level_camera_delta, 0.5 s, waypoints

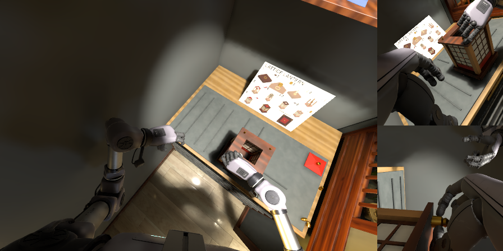R 200 627 104, 3 56 83, -96 -20 17, 8, tips 15 28 109, 22 58 110, 5 44 67, -12 41 59, -27 39 54. L -66 556 124, 17 98 -7, -91 13 -40, 63, tips 15 -7 124, 24 -86 126, 5 -86 126, -11 -40 66, -27 -38 59. Base. Camera 879, 0 93 36, 100 0 0

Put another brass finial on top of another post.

R497479463494502505516t501491500i501514500m500500507r500499506l500499505 L500500500500500500501t500501500i500500500m500500500r500500500l500500500 B500500500
